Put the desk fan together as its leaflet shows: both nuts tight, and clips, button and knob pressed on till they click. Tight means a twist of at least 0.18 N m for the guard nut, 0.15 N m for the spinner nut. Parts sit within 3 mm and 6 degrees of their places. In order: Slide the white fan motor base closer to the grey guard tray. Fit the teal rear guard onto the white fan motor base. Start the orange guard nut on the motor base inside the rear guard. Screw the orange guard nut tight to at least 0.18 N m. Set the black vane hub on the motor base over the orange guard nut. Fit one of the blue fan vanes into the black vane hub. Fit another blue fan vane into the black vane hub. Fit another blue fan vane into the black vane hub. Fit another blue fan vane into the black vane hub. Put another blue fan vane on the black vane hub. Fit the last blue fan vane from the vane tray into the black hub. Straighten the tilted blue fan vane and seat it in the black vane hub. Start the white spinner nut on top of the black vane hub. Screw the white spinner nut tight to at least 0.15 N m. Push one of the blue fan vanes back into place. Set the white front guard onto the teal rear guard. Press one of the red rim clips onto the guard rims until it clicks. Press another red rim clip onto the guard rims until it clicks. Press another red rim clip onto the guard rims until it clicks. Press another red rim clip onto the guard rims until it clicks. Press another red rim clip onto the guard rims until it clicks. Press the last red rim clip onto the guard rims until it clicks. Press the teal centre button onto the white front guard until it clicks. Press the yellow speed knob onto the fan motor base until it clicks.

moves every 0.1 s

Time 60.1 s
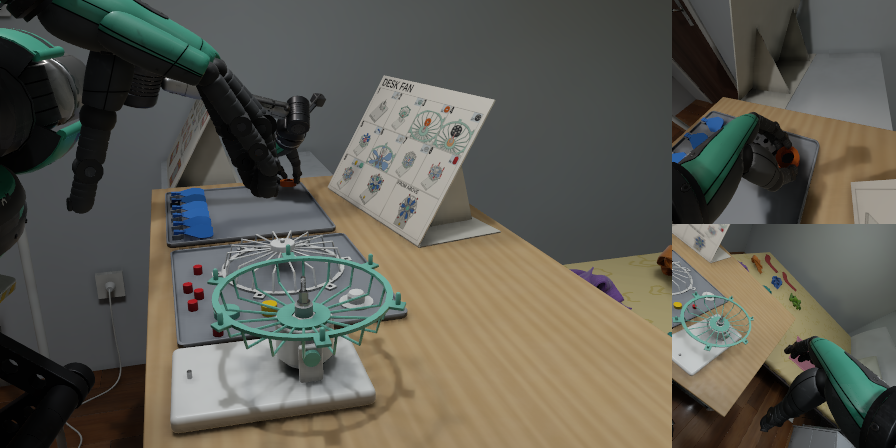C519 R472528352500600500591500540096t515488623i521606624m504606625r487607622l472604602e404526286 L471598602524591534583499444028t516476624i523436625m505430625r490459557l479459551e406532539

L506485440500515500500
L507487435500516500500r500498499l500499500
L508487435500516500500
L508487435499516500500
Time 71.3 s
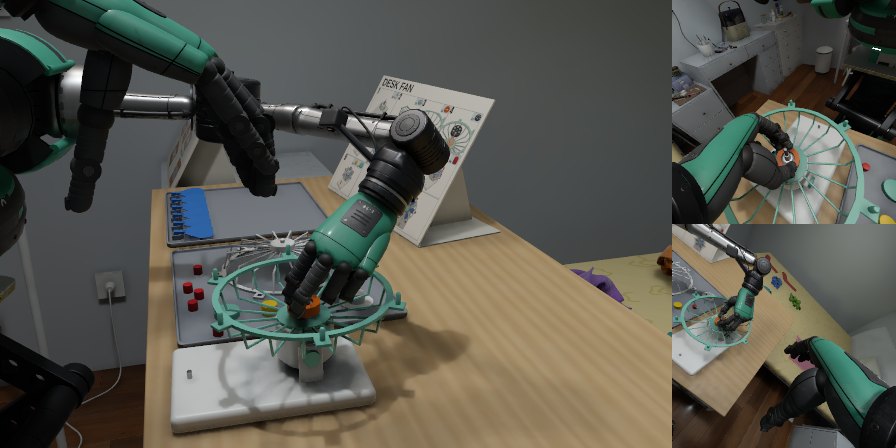C519 R472528351500600500591500540096t515488623i521606624m504606625r487607622l472604602e404526286 L492580412459589518539499592022t516471623i524439625m506431625r490460563l479461557e461537477

Lt501482494i498511496m499510496r500500497
Lt501479493i498512495m499511496l500500498
Lt502476491i498514494m499512495r500500497l500500498
L501500500499501500500t502475490i497514494m500513495l500500498
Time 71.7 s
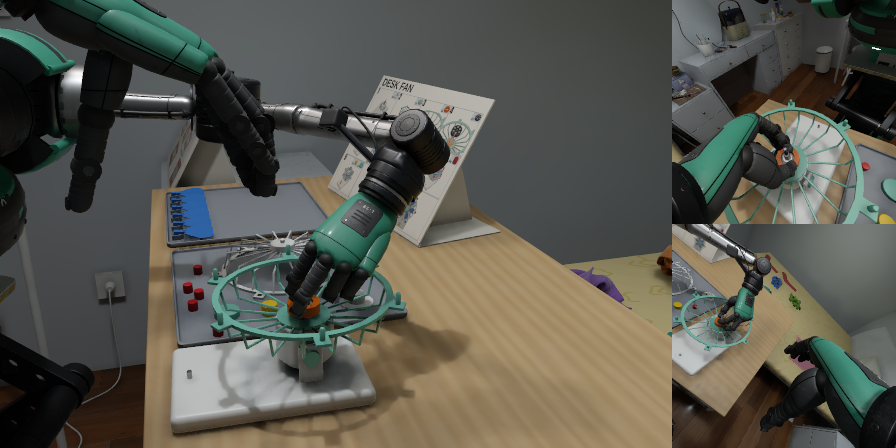C519 R472528352500600500591500540096t515488623i521606624m504606625r487607622l472604602e404526286 L492580412459589519539499592017t517470623i523446623m506431625r490460559l479460554e461537477

L500500500499508501500t502473490i498510497m500516495r500499498l500499498
L499501500499515501500r500499498l500499498
L499501499500519501500t500474490
L498501499500518500500t500481493i499507497m500512496
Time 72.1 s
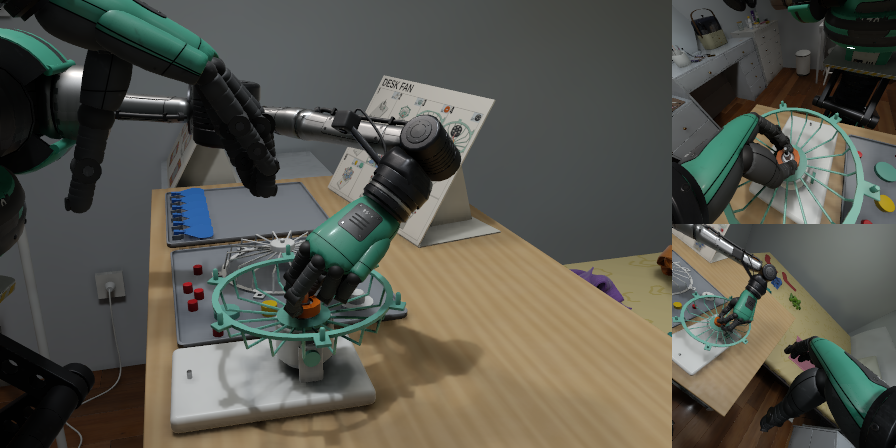C519 R472528351500600500592500540096t515488623i521606624m504606625r487607622l472604602e404526286 L492580412462589526557500582016t518470624i523446624m506431625r491459557l478459552e461537469

L499501500500511500500t499494498i500502499m500503499r500500501l500500501
Lt499500500i500499500m500499500
Lt500501500i500498500m500498500
Lt499502500i500498500m500498500
Lt500503500i500497500m500498500
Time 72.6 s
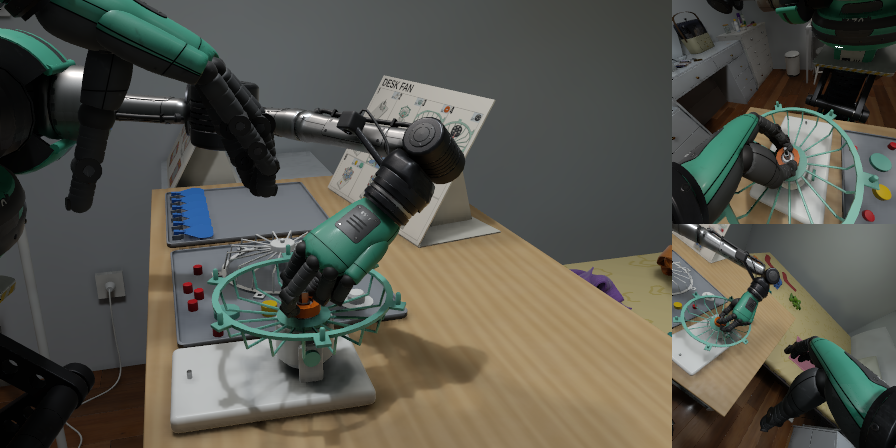C519 R472528351500600500591500540096t515488623i521606624m504606625r487607622l472604602e404526286 L492580412464589528562500579020t518470623i523443624m506428625r491459558l478459553e461536465

Lt499509500i500490500m500494500r500500502l500501501
Lt498516501i500482501m500489500r500500504
Lt496518501i501482501m500492500l500500502
Lt497509500i500483501m500497500l501502503
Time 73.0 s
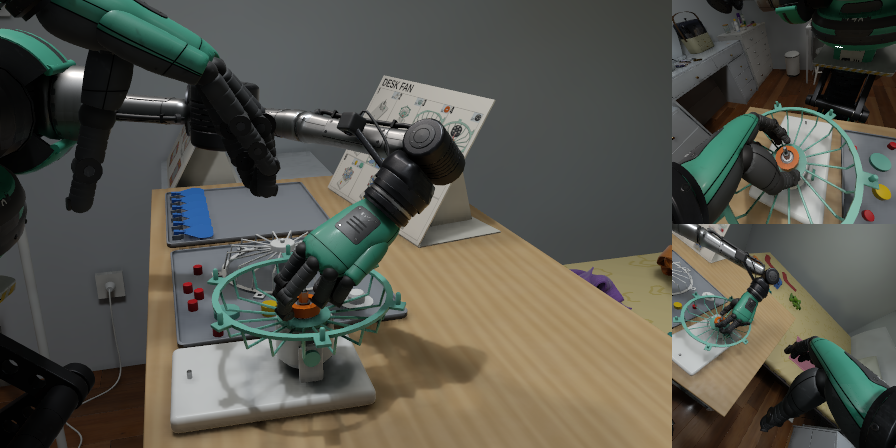C519 R472528352500600500591500540096t515488623i521606624m504606625r487607622l472604602e404526286 L492580412464589528562500579049t516486624i524425625m506419625r491459562l478460554e461536465

Lt499501500i500494501m500502500r500500502l501501505
Lt500497500m500503500
L499499500498500498500i500502500r499500502e500496508
L498500502491500489500r499500502l500500501e500495533
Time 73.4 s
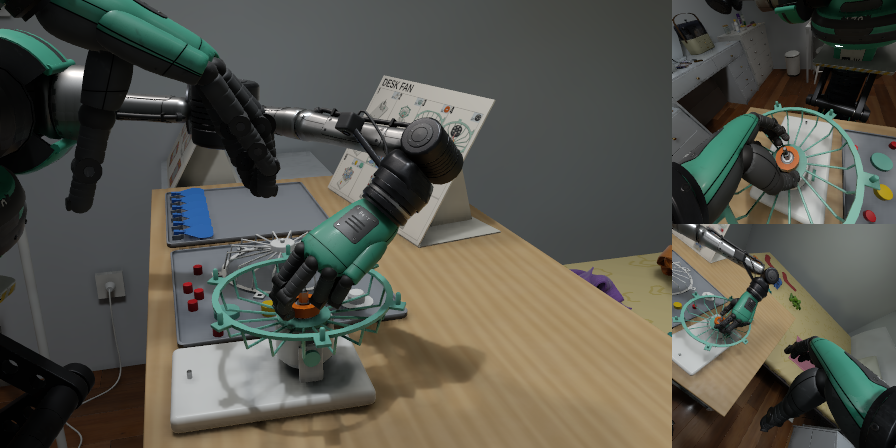C519 R472528351500600500591500540096t515488623i521606624m504606625r487607622l472604602e404526286 L492580412466590526562500579048t515485624i524422625m506422625r490460564l479461559e461536466

L497500503485500480500t500497500i500503500m500502500r500500503l500500501
L495499504481500476500t500495500i500505500m500505500
L495499504480500476500
L497499502486500484500t500496500i500505500m500505500
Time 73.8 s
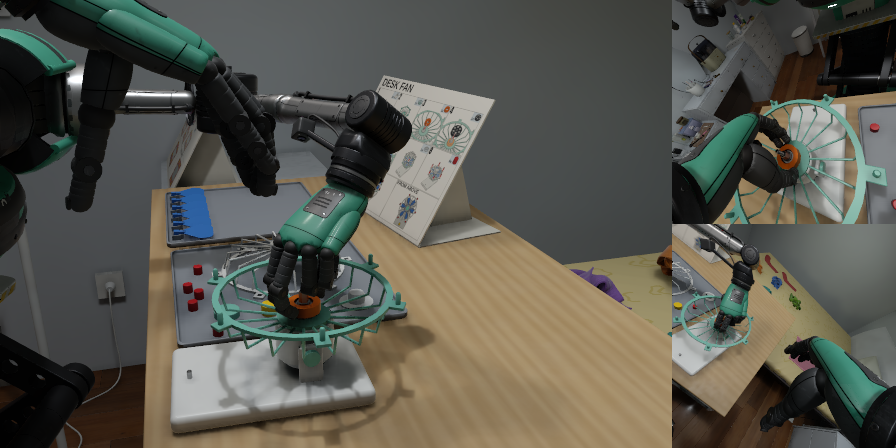C519 R472528352500600500591500540096t515488623i521606624m504606625r487607622l472604602e404526286 L491581413498600502562500578039t515480624i524427625m506426625r490460566l479461559e458536489

Lt500497500i500505500m500505500
Lt500497500m500505500
Lt500496500i500505500m500505500
L500500500500501500500t500499500i500501500m500501500
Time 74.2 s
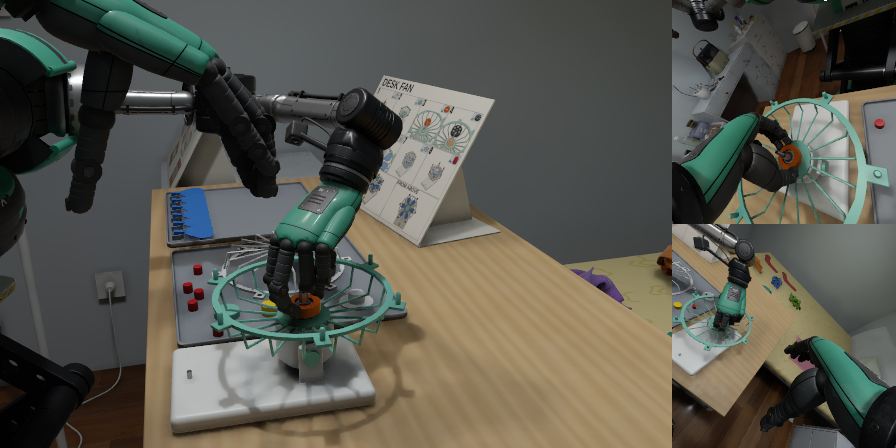C519 R472528351500600500591500540096t515488623i521606624m504606625r487607622l472604602e404526286 L491580412500600500562501578033t516479624i524430626m506430626r490460566l479461559e457537492

L500500501500509500500t500488498i499506499m500505498r500500498l500500499
L501500501500518500500t501476494i498511497m500510496r500500497l501500497e507496482
L501500500501524500500t502470490i498515495m499515494
L501500499501525500500r500500497l501499497
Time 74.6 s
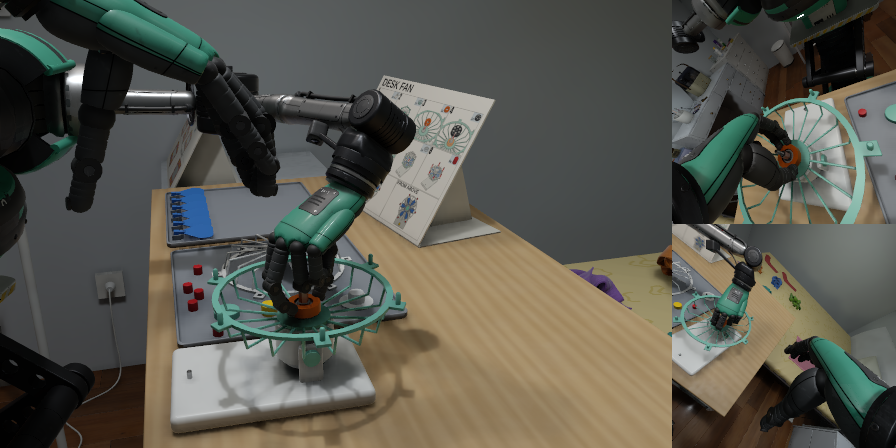C519 R472528351500600500591500540096t515488623i521606624m504606625r487607622l472604602e404526286 L491581413500600500580500559030t517475624i524431625m506431625r491460563l479461557e459536487

L500500499500524500500t501470490i498517495m500517494r500500497l501500497
L500500499500524500500m500517494
L500500499500524500500t500471490r499500497l500500498
L500500499500523500500t500477493i498512497m500513496r500500498
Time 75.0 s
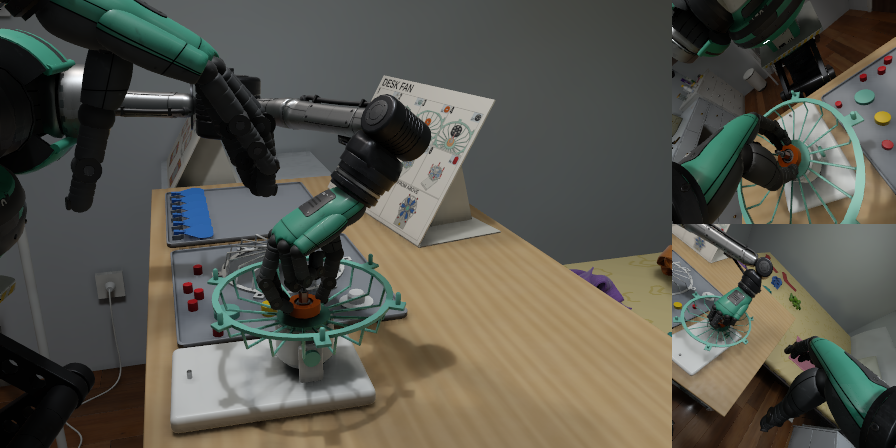C519 R472528352500600500591500540096t515488623i521606624m504606625r487607622l472604602e404526286 L491581413500600500596500529029t517476624i524432625m506431625r490460560l479461554e461536477

L500500500500515500500t500492498i499504499m500504499r500499500l500499500e502495486
Lt500501500i500499500m500499500r500500502l500500501
Lt500501500i500499500m500499500
Lt500501500i500498500m500498500
Lt500502500i500498500m500498500
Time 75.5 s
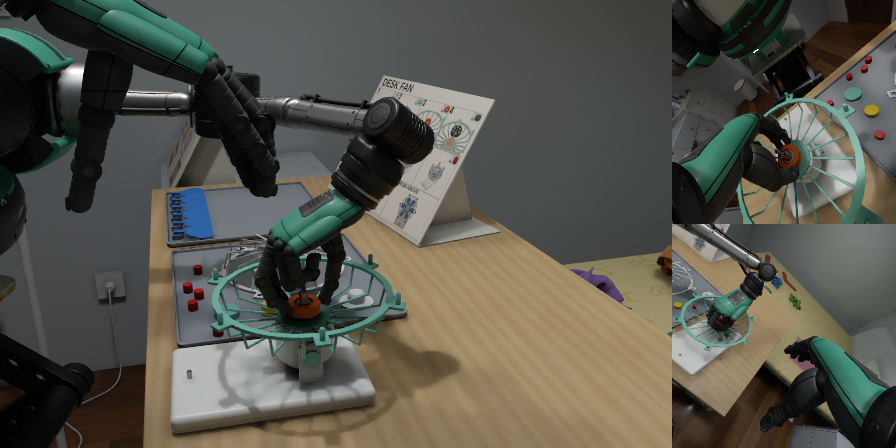C519 R472528351500600500591500540096t515488623i521606624m504606625r487607622l472604602e404526286 L491581413500600500598500520034t517478624i524429625m506429626r490460561l479461555e461534473

Lt499506500i500494500m500494500r500500501l501500501
Lt498507500i500493500m500493500r500500502l500500502
Lt498505500i500495500m500495500l500501502
Lr500500502l500500502
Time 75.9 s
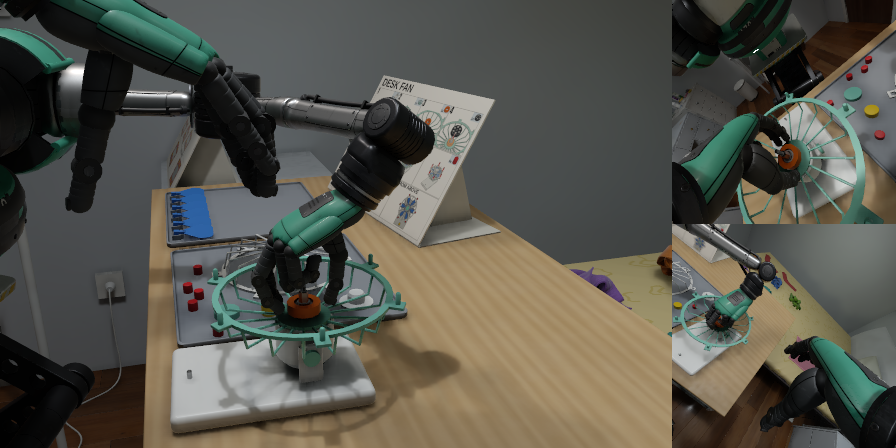C519 R472528351500600500591500540096t515488623i521606624m504606625r487607622l472604602e404526286 L491581412500600500598500520047t516484624i524422625m506422626r490460563l479461557e461534473

L500499500500496500500t499500500r500500502l500500502
L500500500500478500500r500500502
L500500500500458500500r500500502l500500502e493505540
L500500501500447500500
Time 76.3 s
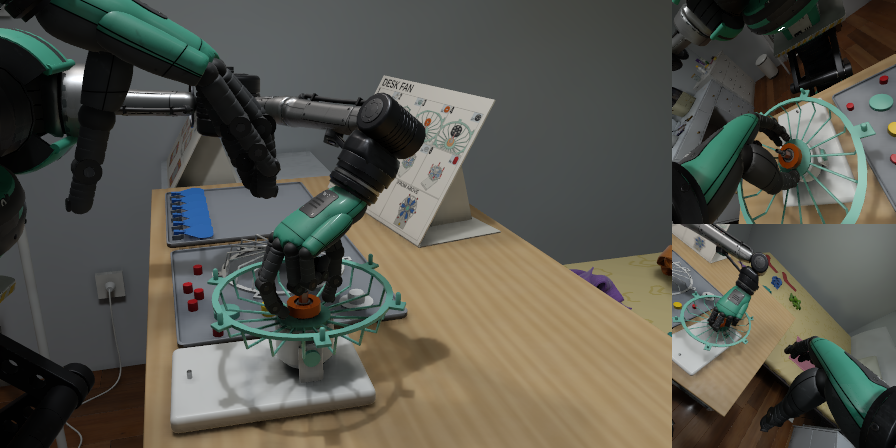C519 R472528351500600500591500540096t515488623i521606624m504606625r487607622l472604602e404526286 L491581412500600501583500556047t515484624i524422625m506422626r490460566l478461559e460536481

L499499501500444500500e483501554
L499499501500443500500
L499499500499444500500e478492547
L499500500499446500500
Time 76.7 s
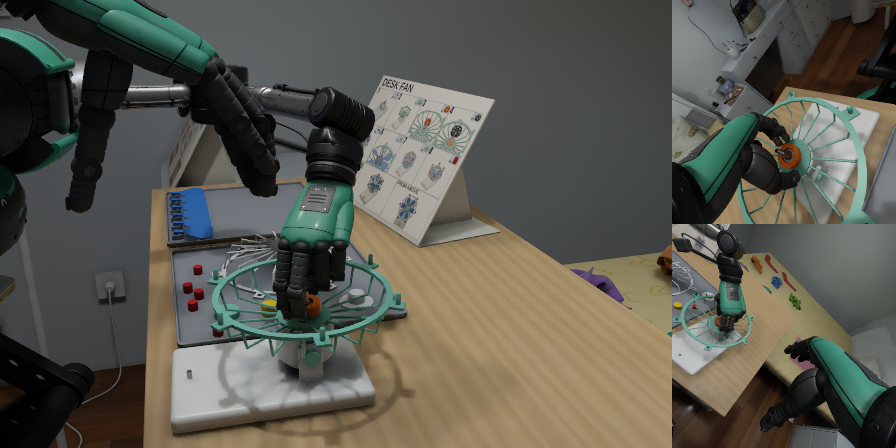C519 R472528351500600500591500540096t515488623i521606624m504606625r487607622l472604602e404526286 L491581412499600501517499599047t515484624i524422625m506422626r490460566l478461560e453535501

L499499500499448499500
L499499500499450499500
L499499499499453499500
L499499499500454500500
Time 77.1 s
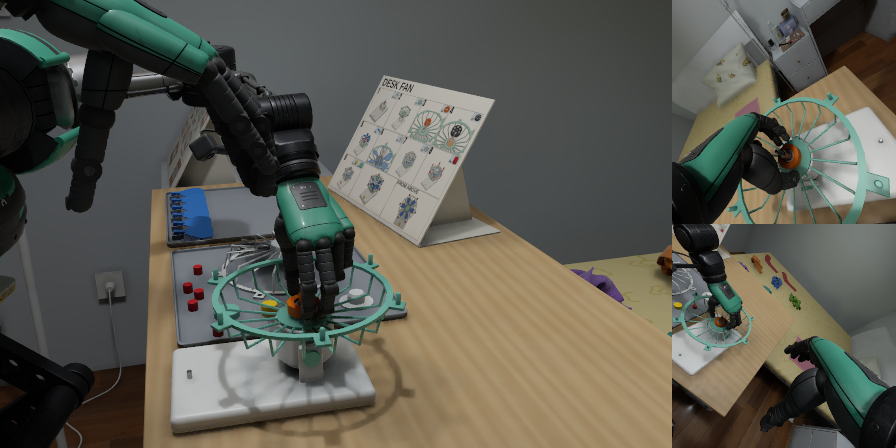C519 R472528352500600500591500540096t515488623i521606624m504606625r487607622l472604602e404526286 L491581412499600500450500587047t515484624i524422625m506422626r490460566l478461560e448528511

L500500500500454500500
L500500500500452499500
L500499499501448499500
L500499499501445499500
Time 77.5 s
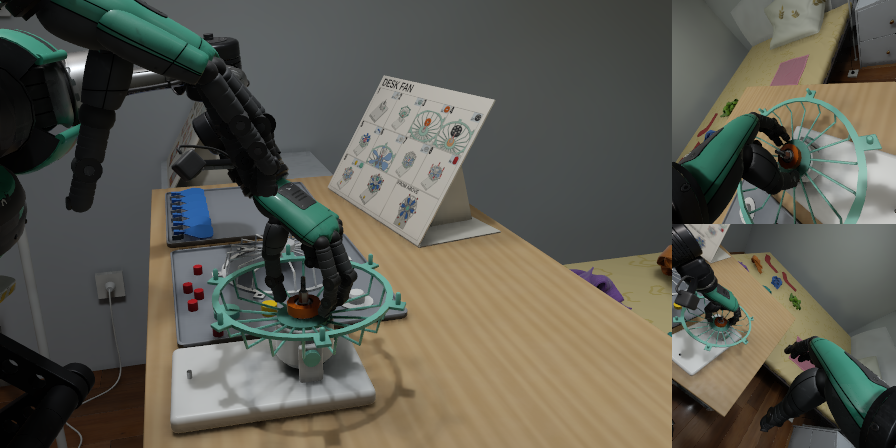C519 R472528352500600500591500540096t515488623i521606624m504606625r487607622l472604602e404526286 L491581412499600499406499533047t515484624i524422625m506422626r490460566l478461560e450525506

L501499499501444499500e522493459
L501500500501444500500t500497500i500503500m500504500
L500500500501444500500t500495500i500505500m500506500e519499449
L498501500502448500500t500495500i500505500e514492452
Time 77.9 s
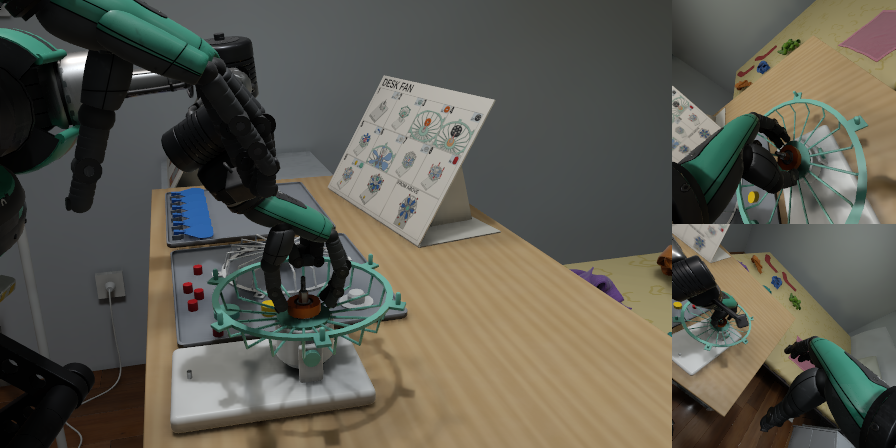C519 R472528351500600500591500540096t515488623i521606624m504606625r487607622l472604602e404526286 L491581412500600498410499456040t515481624i524426625m506426626r490460566l478461560e458524489

L499499500502466500500t500495500i500505500m500506500
L499499500t500496500i500505500m500506500
Lt500501500i500505500m500506500
Li500506500m500501499
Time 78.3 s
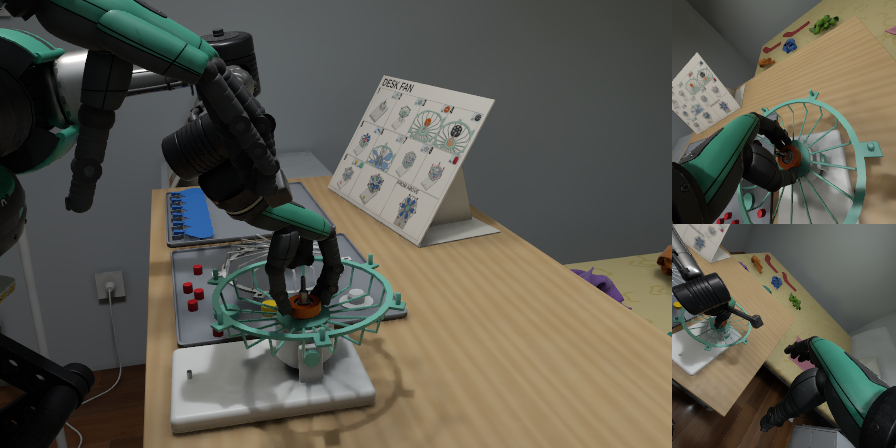C519 R472528352500600500591500540096t515488623i521606624m504606625r487607622l472604602e404526286 L491581412500600499421500438035t515480625i524431626m506431626r490460566l478461560e460522480

Lt500498500i500501500m500502499
Lt501484497i499505498m500507497r500500499l501500499
L499499499500506500500t502477495i498509497m500511496r500500497l501500497
L499498499500516500500t502477494i498511497m500512496e497495511
